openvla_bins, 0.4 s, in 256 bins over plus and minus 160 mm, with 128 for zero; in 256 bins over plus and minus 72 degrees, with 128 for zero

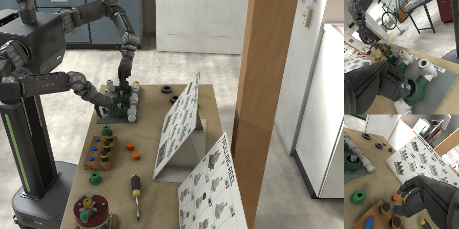R -264 4 1483, -1 82 57, 98 -11 17, 27, tips 12 20 105, 20 59 105, 6 59 105, -9 34 56, -18 33 50. L -244 -175 1880, 0 83 56, 22 -55 81, 10, tips 13 -25 104, 20 -48 106, 5 -47 106, -9 -36 47, -18 -35 43. Base. Camera 995, 1 -83 -56

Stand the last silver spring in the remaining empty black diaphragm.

128 128 128 128 128 128 85 128 128 128 128 128 128 128 128 128 128 128 128 128 128 128 127 129 128 128 128 128 0 128 128 128 128 128 128 128 128 128 128 128 128 128 128 128 128 128 128
